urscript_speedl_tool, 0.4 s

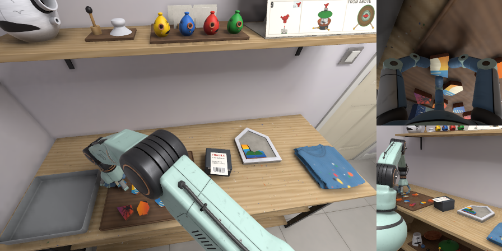R -310 705 326, 0 100 -1, 95 0 32, 38, tips 0 -28 132, 23 14 132, -22 13 132. Base. Head -8 45. Camera 717, 0 71 71, 100 0 0

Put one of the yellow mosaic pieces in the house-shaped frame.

speedl(in_tool([-0.002, 0.031, -0.127, 0.00, 0.00, 0.04]), a=5)
rq_move(216)
set_thumb([0.000, 0.000, 0.000])
set_index([0.000, 0.000, 0.000])
set_middle([-0.003, 0.002, 0.002])
set_base([0.000, 0.000, 0.000])
set_head([0.00, 0.00])
